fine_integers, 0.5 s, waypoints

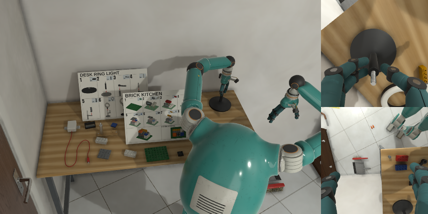R 397 -156 266, 0 -1 -100, -59 81 -1, 126, tips 0 -75 146, 12 74 147, -12 74 147. L 632 243 109, -2 0 -100, -100 -1 2, 21, tips 0 20 145, 12 -18 147, -12 -18 147. Base. Camera -1008 -128 1416, 67 33 -67, 47 -88 3
39660,-15630,26554,-9791,29845,-222,12610,0,-7490,14558,1151,7365,14673,-1152,7365,14673,63232,24324,10922,22295,-21975,-210,2091,0,1956,14540,1152,-1840,14670,-1151,-1849,14699,0,0,0

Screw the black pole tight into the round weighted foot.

39664,-15639,26633,-9783,29834,-223,12610,0,-7487,14560,1151,7360,14675,-1152,7360,14675,63386,24074,10958,30751,-6143,-269,2067,0,1963,14535,1151,-1851,14665,-1151,-1837,14704,-12,17,2
